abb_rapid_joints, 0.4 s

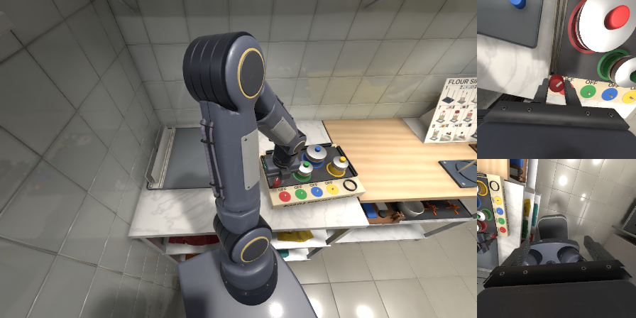R joints -33 16 10 68 -18 109 39, 369 -79 463, 0 0 -100, 0 -100 0, 110. L joints 7 3 -24 131 -26 39 68, 268 361 109, -1 0 -100, 99 -17 -1, 30. Torso joints 530. Base. Head 68 52. Camera 0 70 717, 23 57 -79, 93 -37 0
T_ROB_R: MoveAbsJ [-32.7,16.1,10.4,68.1,-18.4,109.3,39.0], vmax, fine, tool0;
T_ROB_R: g_MoveTo 110.0;
T_ROB_L: MoveAbsJ [7.1,3.3,-24.5,130.8,-26.3,38.7,68.4], vmax, fine, tool0;
T_ROB_L: g_MoveTo 30.3;
Set_torso [530.5];
Set_base [0.0,0.0,0.0];
Set_head [68.0,52.1];

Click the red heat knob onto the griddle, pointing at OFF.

T_ROB_L: MoveAbsJ [0.6,6.8,-23.2,131.9,-26.8,37.1,109.2], vmax, fine, tool0;
T_ROB_L: g_MoveTo 20.7;
Set_base [0.1,0.0,0.0];
Set_head [67.8,52.0];
